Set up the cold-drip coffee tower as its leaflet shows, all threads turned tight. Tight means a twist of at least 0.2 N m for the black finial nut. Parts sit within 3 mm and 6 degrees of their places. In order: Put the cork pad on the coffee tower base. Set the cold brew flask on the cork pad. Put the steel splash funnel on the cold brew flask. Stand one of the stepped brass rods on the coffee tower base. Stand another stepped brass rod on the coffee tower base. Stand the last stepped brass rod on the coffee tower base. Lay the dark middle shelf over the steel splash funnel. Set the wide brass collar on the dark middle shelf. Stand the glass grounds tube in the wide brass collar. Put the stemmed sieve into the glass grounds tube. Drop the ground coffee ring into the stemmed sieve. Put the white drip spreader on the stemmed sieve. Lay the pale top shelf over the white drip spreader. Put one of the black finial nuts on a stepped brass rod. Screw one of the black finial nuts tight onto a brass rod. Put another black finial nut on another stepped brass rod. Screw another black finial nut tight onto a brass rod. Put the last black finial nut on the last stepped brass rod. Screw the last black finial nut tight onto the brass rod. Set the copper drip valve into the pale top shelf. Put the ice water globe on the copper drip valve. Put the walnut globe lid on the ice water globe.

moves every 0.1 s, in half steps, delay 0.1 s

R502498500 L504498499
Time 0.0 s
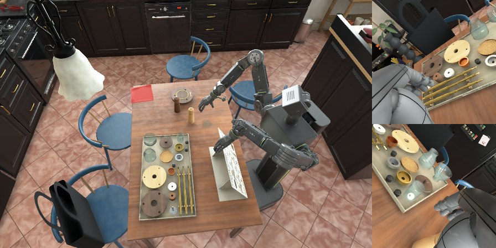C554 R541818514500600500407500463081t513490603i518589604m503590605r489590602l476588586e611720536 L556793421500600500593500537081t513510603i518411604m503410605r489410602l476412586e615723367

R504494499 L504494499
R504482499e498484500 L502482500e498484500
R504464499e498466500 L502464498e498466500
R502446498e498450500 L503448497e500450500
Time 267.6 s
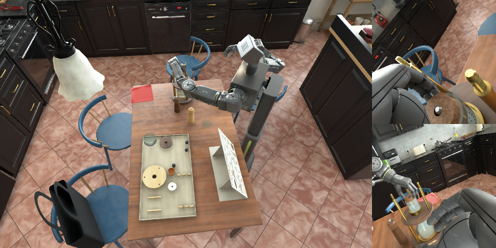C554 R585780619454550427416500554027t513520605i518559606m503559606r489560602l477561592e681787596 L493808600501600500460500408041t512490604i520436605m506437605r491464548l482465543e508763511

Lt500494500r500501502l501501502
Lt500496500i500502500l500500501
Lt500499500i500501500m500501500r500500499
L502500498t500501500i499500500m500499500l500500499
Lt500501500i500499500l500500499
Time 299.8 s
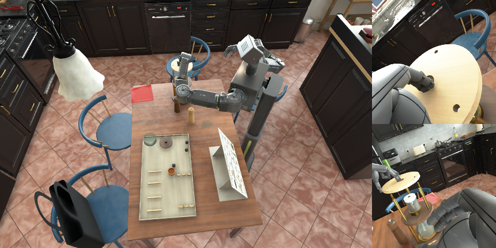C554 R585780619454550427416500554027t513520605i518559606m503559606r489560602l477561592e681787596 L497786587501600500528500404065t512498605i519422606m505420605r491464547l482465543e498754490

hold
hold
hold
hold
L501498494
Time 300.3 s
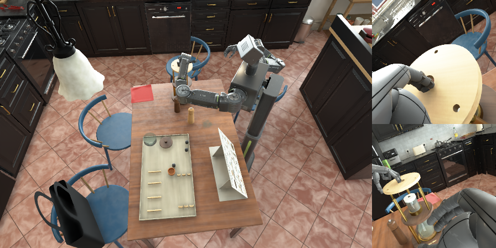C554 R585780619454550427416500554027t513520605i518559606m503559606r489560602l477561592e681787596 L497787587501600500529500404065t512498605i519422606m505420605r491464547l482465543e498754490

L501496492
hold
hold
hold
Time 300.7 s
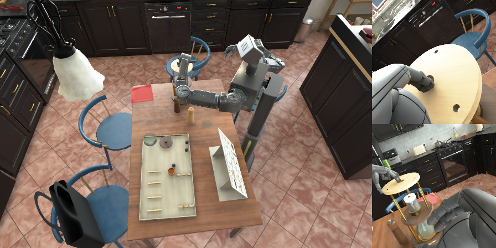C554 R585780619454550427416500554027t513520605i518559606m503559606r489560602l477561592e681787596 L497787587501600500529500404065t512498605i519422606m505420605r491464547l482465543e498754490

L500502498502502498500
L498506500502502496500t503467496
L498510500
L498510500502500498500
L500508498
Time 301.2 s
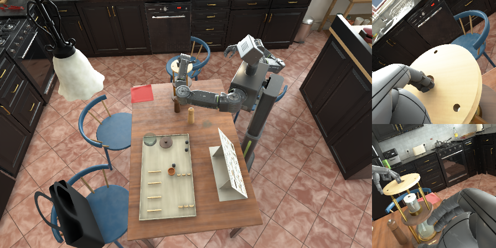C554 R585780619454550427416500554027t513520605i518559606m503559606r489560602l477561592e681787596 L497788587502600501528500404065t514498605i519422606m505420605r491464547l482465543e498755490

hold
hold
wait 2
L500498498502502500500
hold
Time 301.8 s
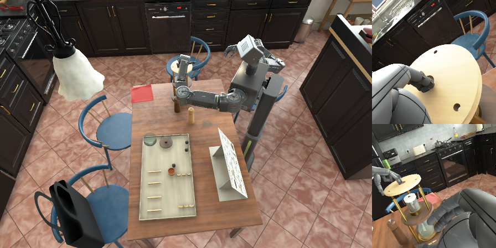C554 R585780619454550427416500554027t513520605i518559606m503559606r489560602l477561592e681787596 L497789587503600501528501404065t514498605i519422606m505420605r491464547l482465543e498756490

L500500498t500467496i503516500e500496502
L500504496e500498502
L502510496
L502518496
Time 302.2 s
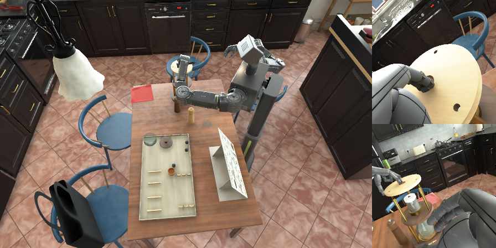C554 R585780619454550427416500554027t513520605i518559606m503559606r489560602l477561592e681787596 L496790588503600502527501404065t513498605i519422606m505420605r491464547l482465543e498756489

L502526496
L502526496
L502524496
hold
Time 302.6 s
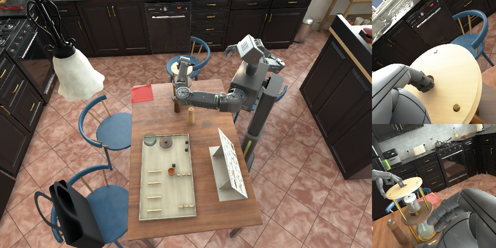C554 R585780619454550427416500554027t513520605i518559606m503559606r489560602l477561592e681787596 L497794587503600502527501404065t513498605i519422606m505420605r491464547l482465543e498758489

L500506496
hold
hold
L502500496500502500500t500483500i501507501m498509500
Lt501500500i500501500m500501500
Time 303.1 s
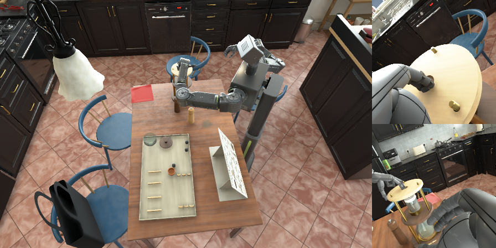C554 R585780619454550427416500554027t513520605i518559606m503559606r489560602l477561592e681787596 L497796587503600502527501404065t513498605i519422606m505420605r491464547l482465543e499759489

Lt500501500i500499500m500499500
Lt500501500i501499500m500498500
Lt500501500i501498500m499498500
Lt500502500i501497500m499497500
Lt499506500i501495500m499495500r500501503l500500502
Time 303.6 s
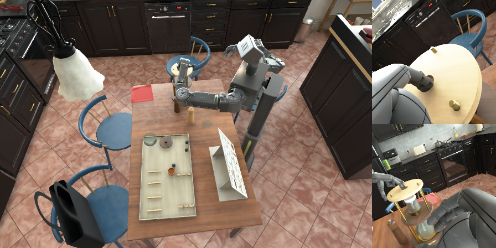C554 R585780619454550427416500554027t513520605i518559606m503559606r489560602l477561592e681787596 L497796587503600502526501404071t513501605i519419606m506417605r491464547l482465543e499759489

Lt499506499i501494499m500495500l500501502
Li501495499m500497500r500502506l501502505
Li500499500l500501503
Lt500501500r500500503
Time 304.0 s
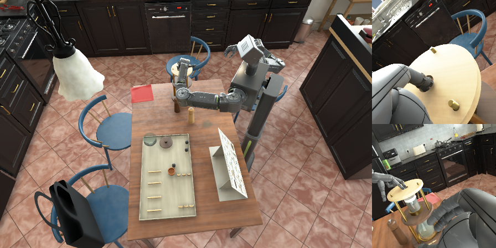C554 R585780619454550427416500554027t513520605i518559606m503559606r489560602l477561592e681787596 L497796587503600502526501404081t512507604i520413605m505412605r491466551l482467546e499759489

Lr500500502l500500501
Lr500500502l500500501
hold
Ll501500501
Lr500500501l501500501
L500486496
L500466496l500500501
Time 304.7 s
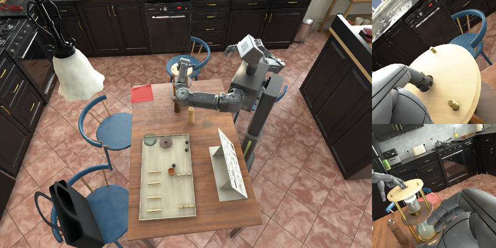C554 R585780619454550427416500554027t513520605i518559606m503559606r489560602l477561592e681787596 L497796587503600502526501404081t512508604i520413605m505412605r491466555l482467549e499759489

L500444496500498500500l500500501
L501432492500496500500
L499434470500494500500e494464481
L494452433500490500500e487470443
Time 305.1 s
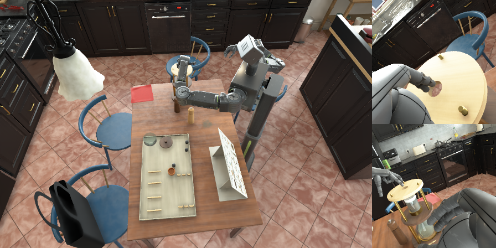C554 R585780619454550427416500554027t513520605i518559606m503559606r489560602l477561592e681787596 L497789587503600502527501404081t512508604i520413605m505412605r491466556l482467550e498756489

L491474401500488500500
L489496378500486500500
L488506372498486500500
L488514370498486500500
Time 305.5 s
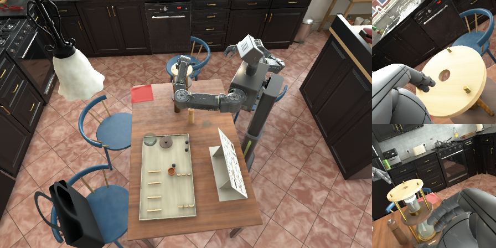C554 R585780619454550427416500554027t513520605i518559606m503559606r489560602l477561592e681787596 L495783573502600502534502406081t513508604i520413605m505412605r491466556l482467550e496753476

L490518372498488500500
L490518372498488500500
L489516376498488500500e529502384
L491516387498490498500e534500393
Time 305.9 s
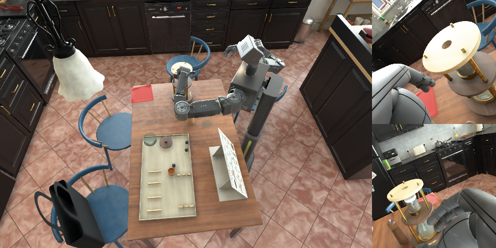C554 R585780619454550427416500554027t513520605i518559606m503559606r489560602l477561592e680787596 L493785552501600502541502409081t513508604i520413605m505412605r491466556l482467550e497755455

L493514405498492498500
L495510425498494500500
L497508449498494500500
L499502472
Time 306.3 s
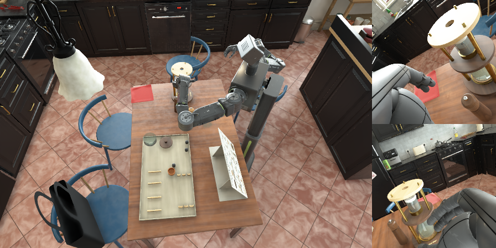C554 R585780619454550427416500554027t513520605i518559606m503559606r489560602l477561592e681787596 L491788534501600502546501411081t513508604i520413605m505412605r491466556l482467550e503755438

hold
hold
L502500498
hold
